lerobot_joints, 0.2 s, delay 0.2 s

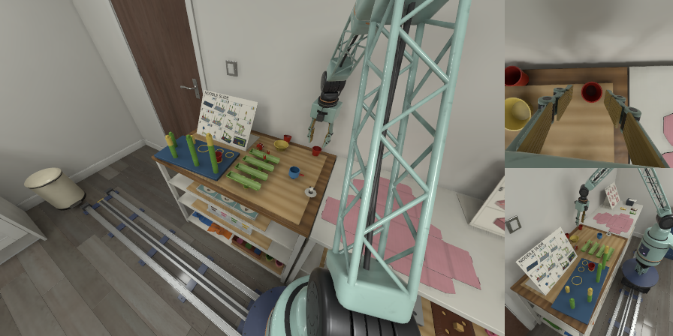R joints 32 36 101 -8 35 33, 706 -461 108, 7 -14 -99, -87 -50 1, 73. Torso joints 31. Base. Head -20 43. Camera 57 182 666, 69 -25 -68, -34 -94 0
{"j1.pos": 32.5, "j2.pos": 36.2, "j3.pos": 101.0, "j4.pos": -7.6, "j5.pos": 35.3, "j6.pos": 33.3, "grip.pos": 42, "t1.pos": 31.0, "forward.pos": 0.0, "left.pos": 0.0, "turn_left.pos": 0.0, "pan.pos": -19.9, "tilt.pos": 43.1}

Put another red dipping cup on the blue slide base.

{"j1.pos": 33.0, "j2.pos": 36.7, "j3.pos": 101.8, "j4.pos": -8.6, "j5.pos": 32.9, "j6.pos": 34.2, "grip.pos": 42, "t1.pos": 31.0, "forward.pos": -0.1, "left.pos": -0.1, "turn_left.pos": 0.0, "pan.pos": -20.0, "tilt.pos": 43.1}
